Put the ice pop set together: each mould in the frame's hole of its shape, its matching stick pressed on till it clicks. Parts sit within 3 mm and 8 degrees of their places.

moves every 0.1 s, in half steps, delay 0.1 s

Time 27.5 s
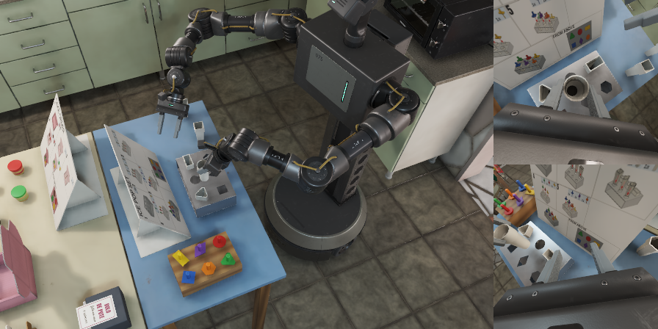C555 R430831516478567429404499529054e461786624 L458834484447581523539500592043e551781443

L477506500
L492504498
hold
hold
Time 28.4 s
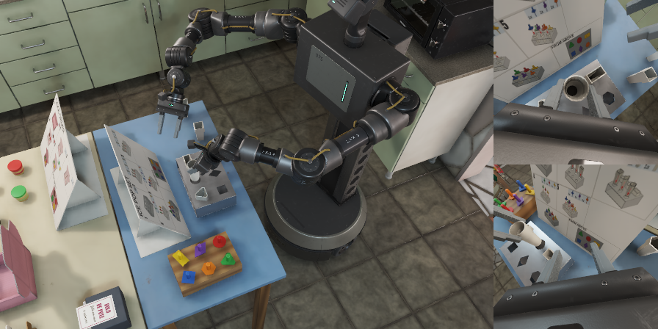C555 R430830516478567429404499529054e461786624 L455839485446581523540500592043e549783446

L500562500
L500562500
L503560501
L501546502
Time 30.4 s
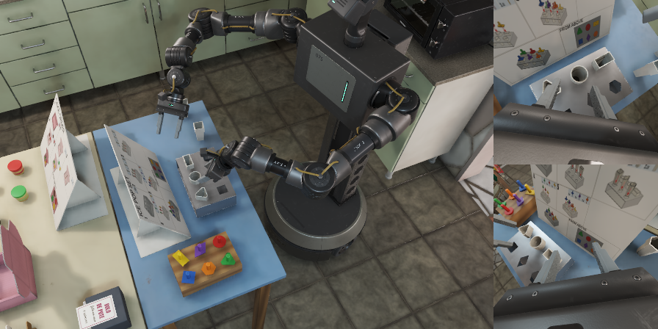C555 R430830516478567429404499529061e461786624 L468837476443581517529500596057e560785433

R498500501500502500500 L583464420501474497500
R482500513502506499500 L585480412499474498500
R464500529502512496500 L584492410500474500500e577488435
R435500551506522494500 L583498408500472500500e581482437
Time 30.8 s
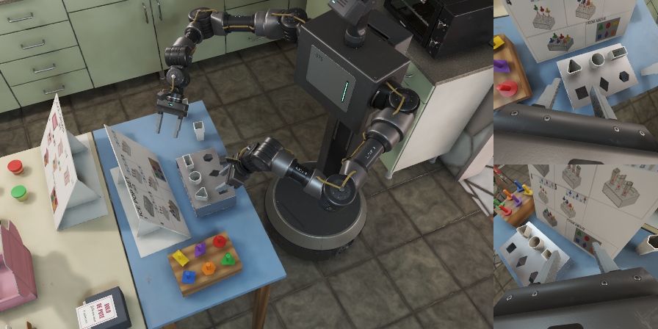C555 R425831519475568431406500534061e461785625 L486831458441581506510500600057e573783420

R414502563508530493500 L580500408502472499500e583484443
R399502565510536494500 L579500406501474497500
R394504557510538494500 L578502404499474498500
R389502541512540493500 L575500404500474500500e584482461
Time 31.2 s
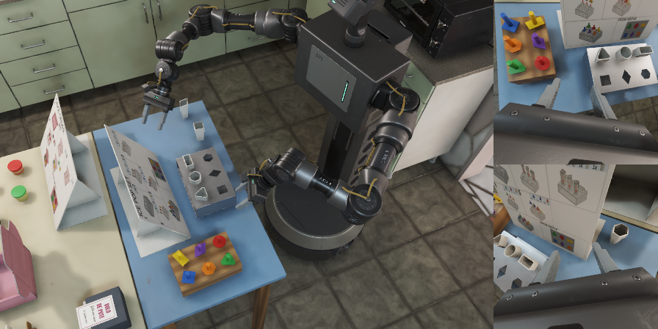C555 R406831531464574443417502555061e461783625 L502831440441581495492500600057e589781410

R385508527512540493500 L574502402500474500500e588470461
R392528511510538494500 L572500398500474500500
R408552502510536494500 L570500399500474500500
R433570498510532494500 L569498398502474499500
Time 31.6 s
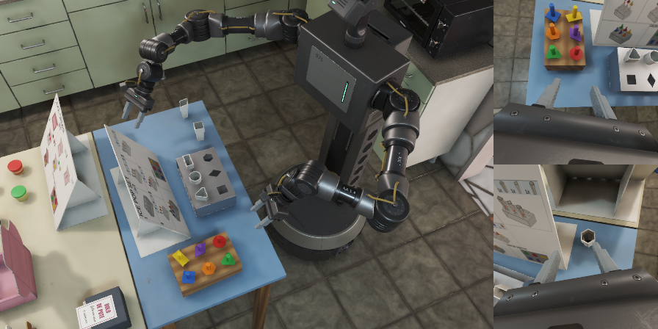C555 R386838533456579458433502574061e458782611 L516831420443581485474500597057e607777403

R461570498507526496500 L569500398501474497500
R483556499506518499500 L569500398499474498500
R495536499 L569500398498474501500
R497516499 L567500399500474500500
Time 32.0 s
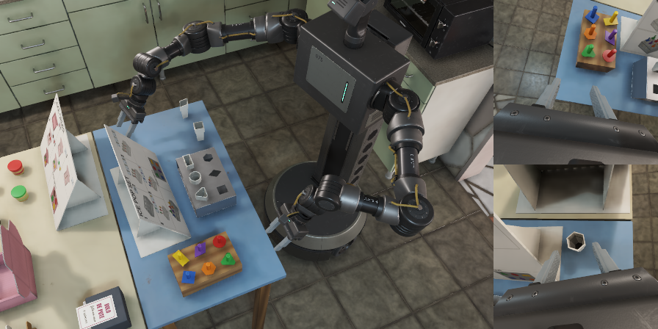C555 R382847533453581465441500580061e457785602 L527831403446581476460500592057e622777400

L566500397500474500500
L562498397500476500500
L561500403500478500500
L550500421499484498500
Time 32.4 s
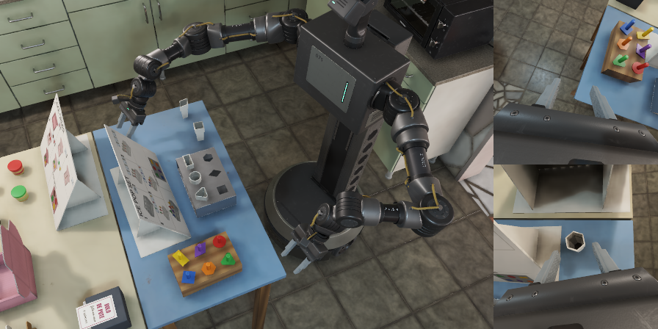C555 R382848533453581466441500580061e458786601 L541832381451581468444500583057e634776400

L537500445
L517498471498496501500
hold
hold
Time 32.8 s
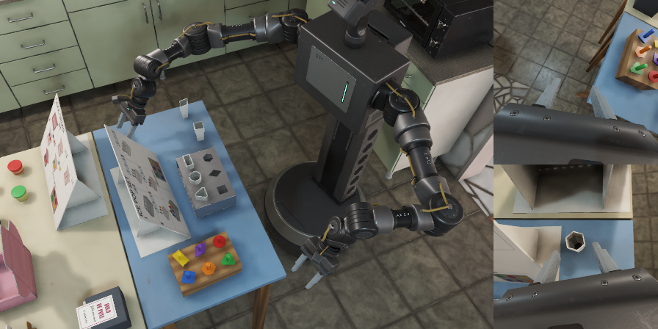C555 R382848533453581466441500580061e458786601 L545831376452581466442500581057e639776401

hold
hold
hold
R491514493
R482528485497500499500
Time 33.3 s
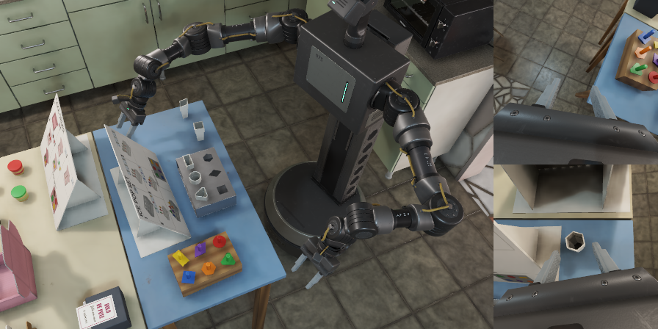C555 R382848533453581465441500580061e458786601 L544831376452581466442500581057e638776401

R476542479 L500500500
R476542479
R481536484
R485522490
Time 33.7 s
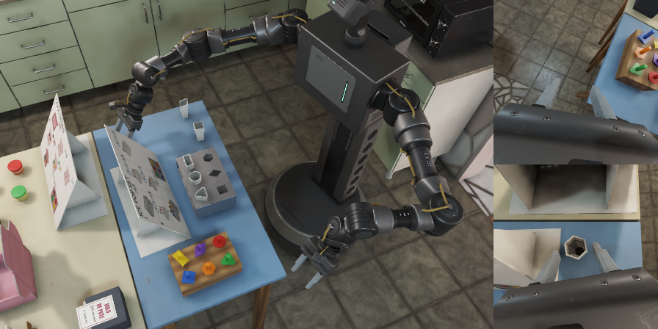C555 R378855529453581464441501580061e458789590 L544831376452581466442500581057e639776401

R493510497
R497502499
hold
hold
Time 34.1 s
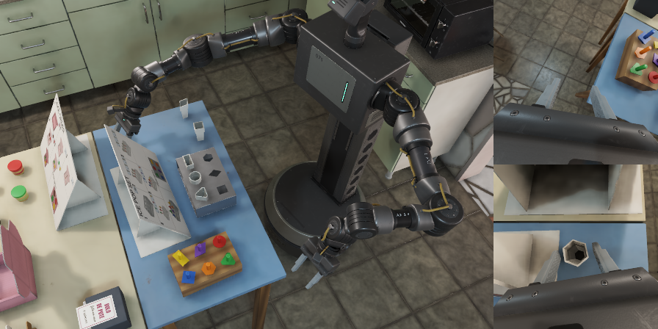C555 R376857528453581464441501580061e459789588 L544831376452581466442500581057e639776401

hold
R500500500501500502468
hold
hold
hold
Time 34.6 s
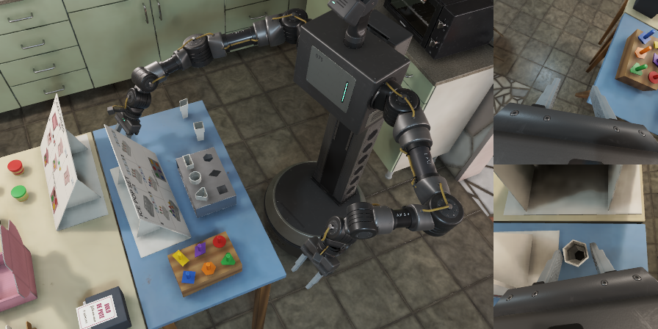C555 R376858528452581465441500580040e459789588 L544831376452581466442500581057e639776401

hold
hold
R500488500
R501468502
R508438502499498498500
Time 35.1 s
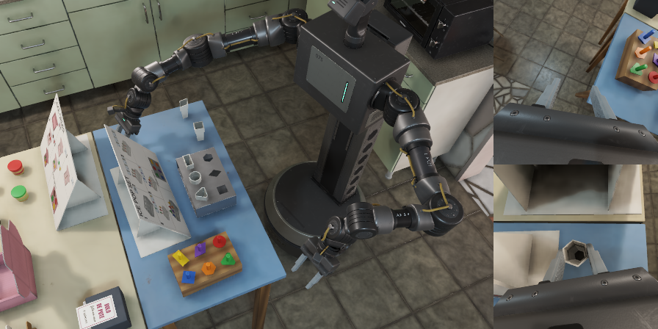C555 R376856528452581465441500580040e458788589 L544831376452581466442500581057e639776401

R519412508499496498500
R539402514500494500500
R564412525500492500500
R585436533500490500500
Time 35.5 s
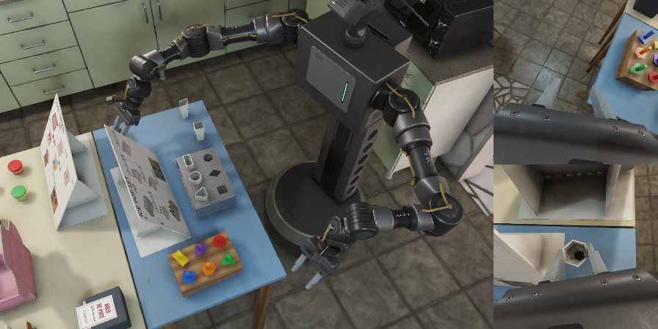C555 R383838531454581463438500578040e457781602 L544832376452581466442500581057e639776401

R598464539499490498500
R610486539501490497500
R614498534501492497500
R617502523502492499500
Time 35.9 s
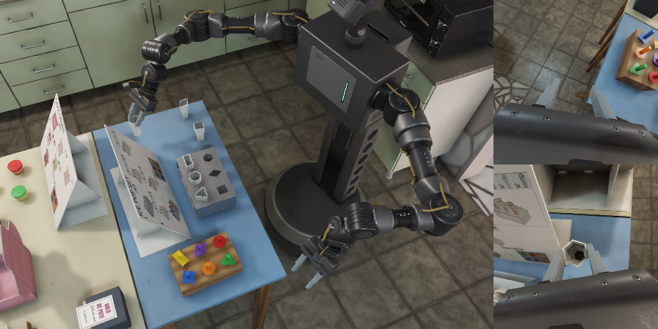C555 R403833538456581460434500575040e459781621 L544831376452581466442500581057e639776401

R619502512499490498500
R622502497499490498500
R619502484501490497500e502494508
R614504469502492499500
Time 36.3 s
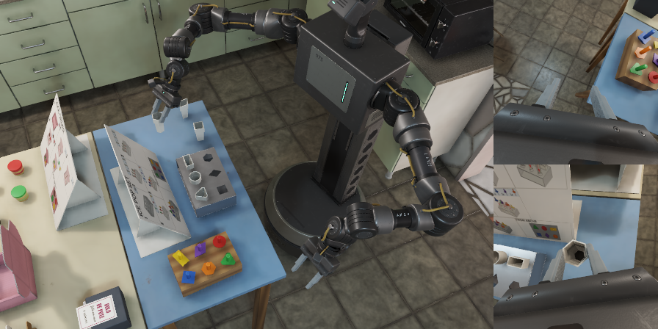C555 R423833539458580458430500571040e462782628 L544831376452581466442500581057e639776401

R610502455502492499500e485490460
R607502441499490498500e481474441
R600500430499490498500e478456420
R595502424501490497500e480444400
